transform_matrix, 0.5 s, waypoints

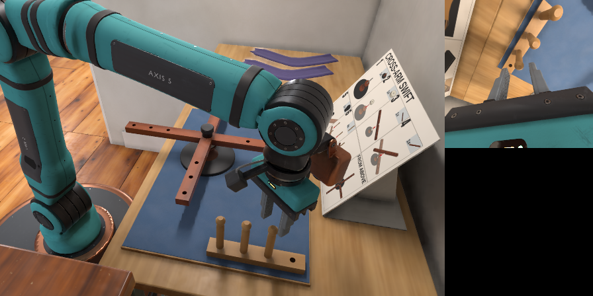R 677 -259 147, 0 0 -100, -61 79 0, 36. Camera 597 -616 609, -4 77 -64, 100 7 2
matrix: -0.791 -0.611 0.002 0.677 -0.611 0.791 0.003 -0.259 -0.003 0.001 -1.000 0.147; gripper: 0.036

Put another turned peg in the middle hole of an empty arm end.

matrix: -0.792 -0.611 0.002 0.678 -0.611 0.792 0.001 -0.258 -0.003 0.000 -1.000 0.117
